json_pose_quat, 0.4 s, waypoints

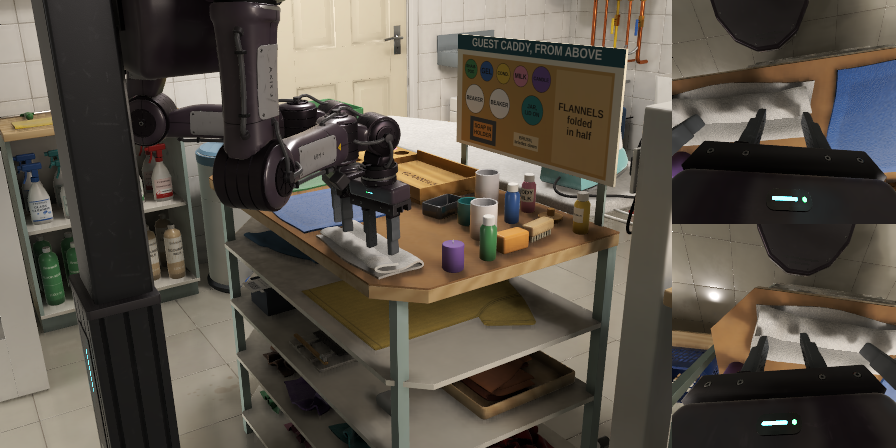R 359 -69 45, 3 0 -100, -22 98 -1, 45. L 363 84 45, 3 0 -100, 22 98 0, 51. Base. Camera -284 -1102 528, 44 83 -34, 87 -48 -4
{"right": {"position": [0.359, -0.069, 0.045], "rotation": [0.017, -0.110, 0.994, -0.002], "gripper": 0.045}, "left": {"position": [0.363, 0.084, 0.045], "rotation": [0.018, 0.110, 0.994, -0.001], "gripper": 0.051}, "base": [0.000, 0.000, 0.000]}

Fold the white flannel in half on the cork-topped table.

{"right": {"position": [0.366, -0.074, 0.050], "rotation": [0.011, -0.236, 0.972, -0.002], "gripper": 0.035}, "left": {"position": [0.369, 0.089, 0.049], "rotation": [0.013, 0.237, 0.971, -0.001], "gripper": 0.035}}
